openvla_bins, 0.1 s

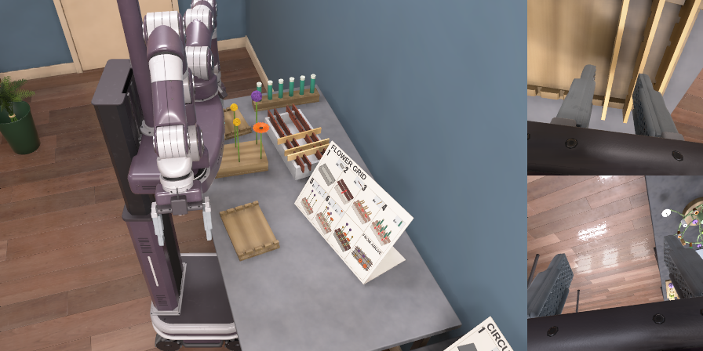R -174 133 1071, 5 90 44, 99 -10 10, 94. L -212 -291 2127, 1 70 72, -92 29 -27, 40. Base. Camera 1442, 0 -69 -72

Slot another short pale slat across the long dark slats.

128 128 128 128 128 128 255 128 134 134 128 128 128 60 128 128 128
